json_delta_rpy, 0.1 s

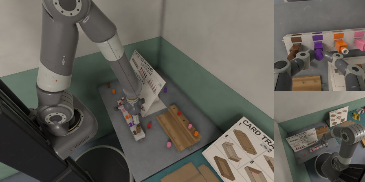R 361 -106 104, 2 5 -100, 45 89 6, 13, tips 0 -20 175, 30 120 161, 0 17 177, -30 121 161. Base. Camera 47 -483 831, 47 51 -72, 71 -70 -3

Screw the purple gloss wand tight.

{"arm": {"position": {"x": -0.7, "y": -0.1, "z": -1.1}, "rotation": {"roll": -0.1, "pitch": -0.5, "yaw": -8.0}, "grip": 0.00, "thumb": {"thumb_x": 0.0, "thumb_y": 1.2, "thumb_z": 0.0}, "index": {"index_x": 0.0, "index_y": -3.0, "index_z": 2.5}, "ring": {"ring_x": 0.0, "ring_y": -1.8, "ring_z": 1.5}}}
